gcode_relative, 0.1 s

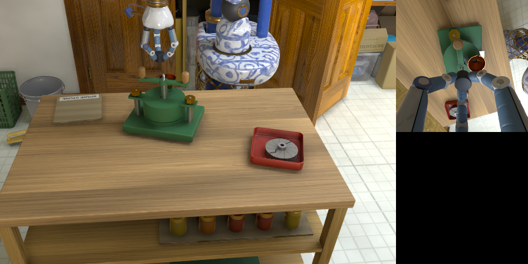R 474 -296 247, -1 0 -100, -59 81 0, 22, tips 0 -18 145, 17 10 145, -17 9 145. Base. Camera 1572 -288 761, -80 8 -59, 9 100 2

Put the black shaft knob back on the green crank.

G91 G1 X0.5 Y1.6 Z-1.9 A0.0 B0.0 C0.0 S7.1
